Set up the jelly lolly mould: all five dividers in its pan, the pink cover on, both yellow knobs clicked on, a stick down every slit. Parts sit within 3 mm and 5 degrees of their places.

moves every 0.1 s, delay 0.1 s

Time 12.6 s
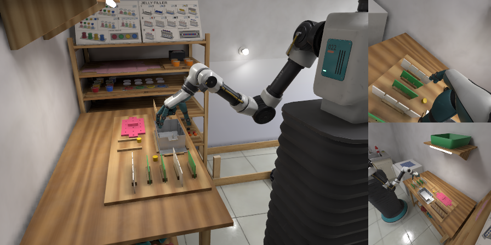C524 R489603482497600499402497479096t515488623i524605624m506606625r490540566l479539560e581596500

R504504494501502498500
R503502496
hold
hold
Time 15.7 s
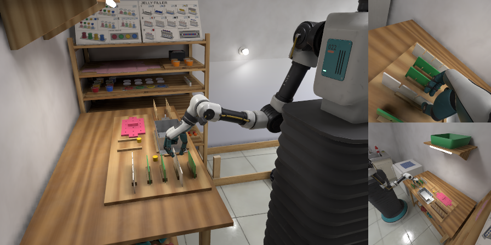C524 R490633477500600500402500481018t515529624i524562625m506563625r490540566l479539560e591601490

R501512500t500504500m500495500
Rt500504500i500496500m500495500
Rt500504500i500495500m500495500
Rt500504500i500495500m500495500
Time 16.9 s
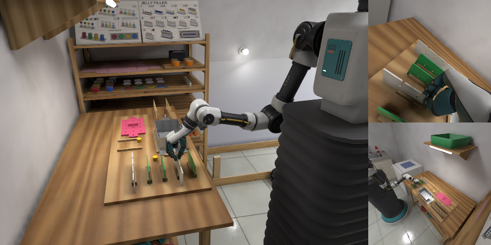C524 R490637477500600500402500480000t515539624i524552625m507552625r490540564l479539558e592601490

R501450500r500500497
R501444502i498491496r500500497l500500498
R500447509500501500500t501516494r500500497l500500498
R498457521501501500500
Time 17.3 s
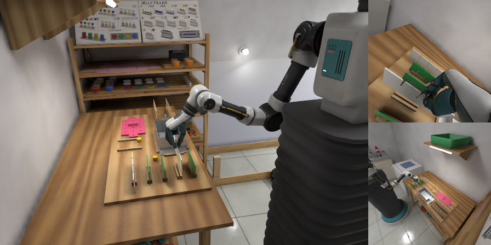C524 R490620478500600500402500481000t516539624i524552625m506552625r490540561l479539555e587600492

R497471536502501501500i498492497r500501498l500501498
R496484549503501501500
R497493555503501501500
R497496558503502502500r500501499l500501499
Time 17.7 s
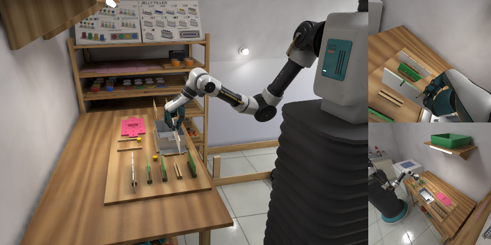C524 R489608490499600502402499482000t515539624i524552625m506552625r490540558l479540553e583594509

R497497557502502502500
R496497558502502502500
R495497557503501503500r499501499l500501499
R496498557503501503500
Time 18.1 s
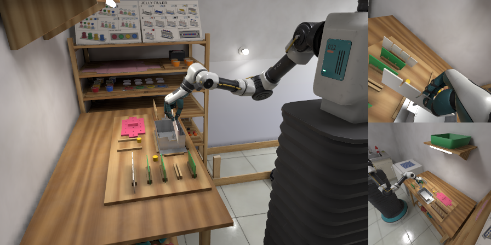C524 R487607514497600506401498484000t515539624i524552625m506552625r490541557l478541552e588578536

R496498557503501502500
R496497557503502502500r500501499
R495499553503502502500
R496502544503502502500
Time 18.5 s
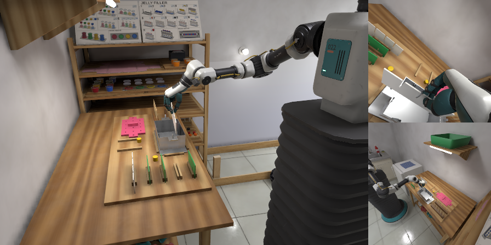C524 R485607537494599510401495486000t515539624i524552625m506552625r490542556l478542551e591557552

R498509531
R500516516
R500521505
R500521499
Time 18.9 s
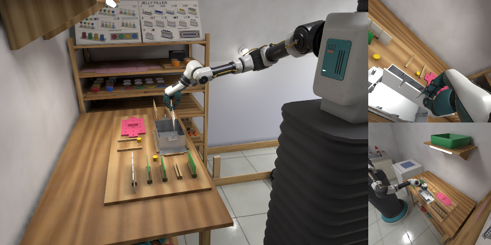C524 R484610551493599512401494487000t515539624i524552625m506552625r490543556l478542551e591553554

R500516498
hold
R501500499
hold
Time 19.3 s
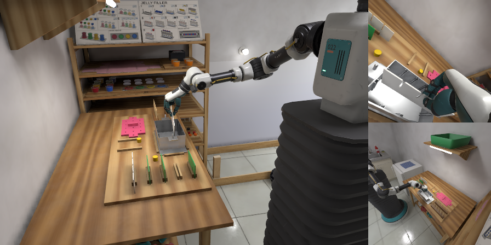C524 R483617551492599512401494487000t515539624i524552625m506552625r490543556l478542551e591561549

hold
Rt502516494r500501500l501499501
hold
hold
Rl501499501
hold
Rl501499501
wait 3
R501500499500499500500
R500502498500497500500
R500504498500496500500
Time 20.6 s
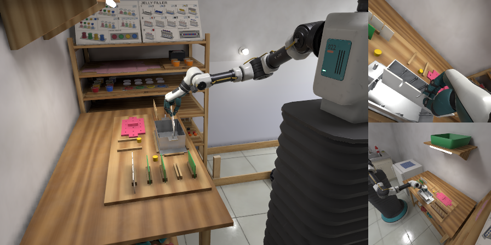C524 R483617551492599512401494487000t516539624i524552625m506552625r490543556l479540552e591561549

R499504498500496500500
R499504498500496499500
R499504498500496499500
R500504498500496500500
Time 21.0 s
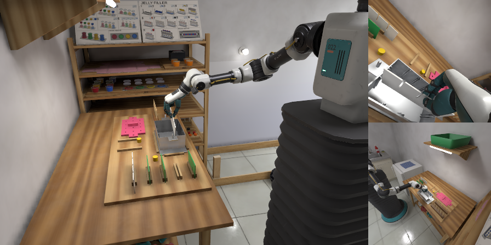C524 R483619550492599512402494482000t516539624i524552625m506552625r490543556l479540552e590563548

R501504498
R501504499500499500500
R501505499
R500505499
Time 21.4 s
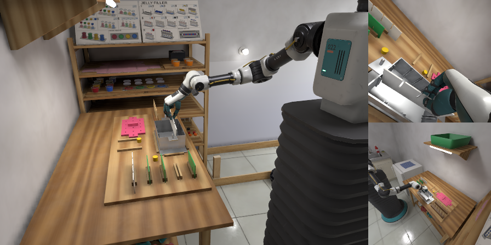C524 R483622550492599511403495478000t516539624i524552625m506552625r490543556l479540552e590565547

R501505498
R501505498
R501504499499500500500
R500504500498500499500
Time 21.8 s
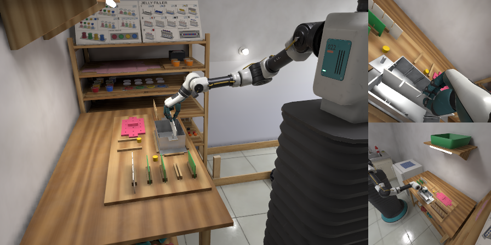C524 R483624550492599511403495478000t516539624i524552625m506552625r490543556l479540552e590567545

R500504501496500499500
R500504501496500499500
R501505501496500500500
R501504500497500500500
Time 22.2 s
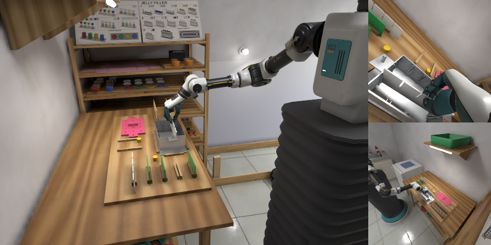C524 R483627551493600507403495478000t516539624i524552625m506552625r490543556l479540552e588568544

R501504500497500499500
R500504500496500499500
R500504501496500499500
R500504501496500499500
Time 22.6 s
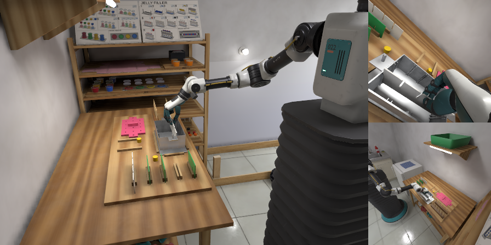C524 R483629551494600502403495478000t516539624i524552625m506552625r490543556l479540552e587568543

R500504501497500499500
R500504500497500500500
R501504500497500500500
R501504499
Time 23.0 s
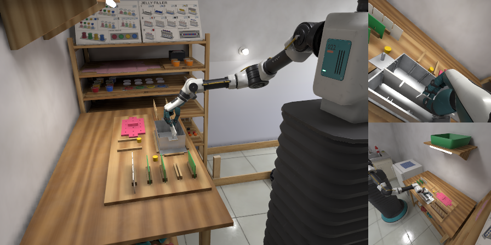C524 R483632551496600498402495479000t516539624i524552625m506552625r490543556l479540552e585569542

R501505499
R501505499
R501504499
R500504498
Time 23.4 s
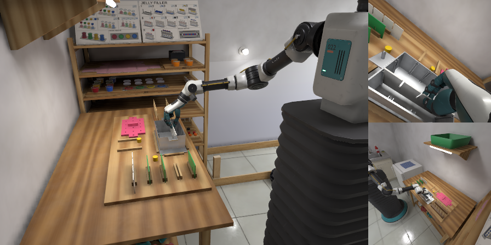C524 R483634552496600495402495479000t516539624i524552625m506552625r490543556l479540552e584570541

R501504498
R501503499
R501501499
hold
